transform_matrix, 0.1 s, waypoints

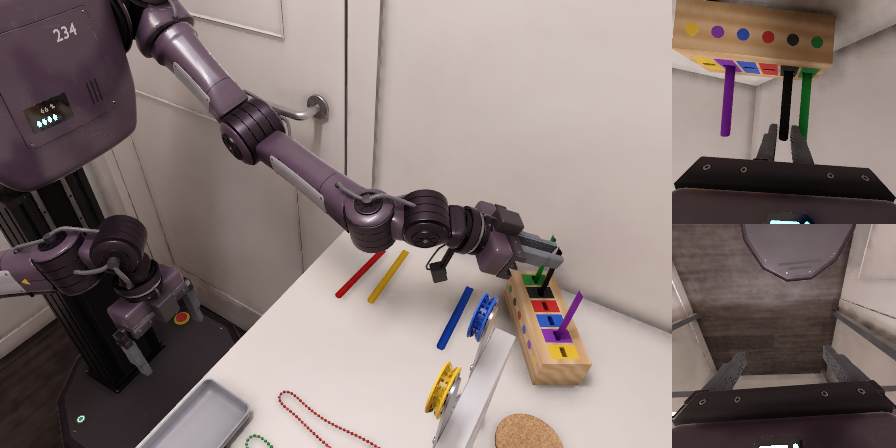R 331 -98 -9, 15 0 -99, 0 100 0, 110. L 832 233 149, 82 46 -34, -49 87 0, 18. Camera 812 -366 663, -38 65 -66, 87 50 -1
right matrix: -0.988 0.001 0.154 0.331 0.001 1.000 0.001 -0.098 -0.154 0.001 -0.988 -0.009; gripper: 0.110
left matrix: -0.299 -0.491 0.818 0.832 -0.164 0.871 0.463 0.233 -0.940 0.004 -0.341 0.149; gripper: 0.018

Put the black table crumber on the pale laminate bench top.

right matrix: -0.988 0.001 0.151 0.330 0.001 1.000 0.001 -0.098 -0.151 0.001 -0.988 -0.008
left matrix: -0.299 -0.490 0.819 0.837 -0.165 0.872 0.461 0.235 -0.940 0.003 -0.342 0.147
